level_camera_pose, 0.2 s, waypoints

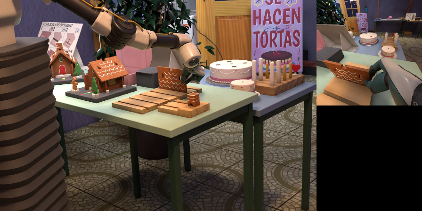R 84 465 1904, -42 79 45, 71 -3 71, 2, tips 16 36 124, 25 52 126, 7 53 124, -10 40 60, -21 40 54. Base. Camera 536, -2 29 96, 100 7 0
R521616726458579545571497571002t500500500i500500500m500500500r500500500l500500500 B500500500

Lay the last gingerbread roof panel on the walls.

R521616726458579545571497571000t503536482i493480491m498487492r500500498l502498500
